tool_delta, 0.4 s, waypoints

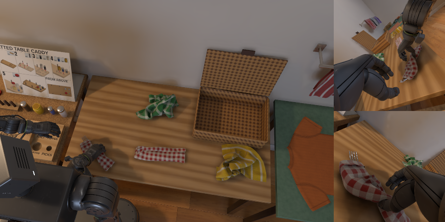R -356 1387 460, 8 99 15, 46 -17 87, 33, tips 13 16 105, 18 62 106, 3 62 106, -11 63 102, -23 64 92. L -546 1268 505, 26 97 3, -96 26 -11, 27, tips 13 -20 104, 17 -59 105, 3 -59 105, -10 -59 102, -23 -61 92. Base. Camera 1420, 1 89 45, 100 -1 0

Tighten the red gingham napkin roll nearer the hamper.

R487511457504503481501t500500500i500500500m500500500r501501500l501500500 L500500500500500500501t500501500i500499500m500500500r500500500l501501500 B500500500
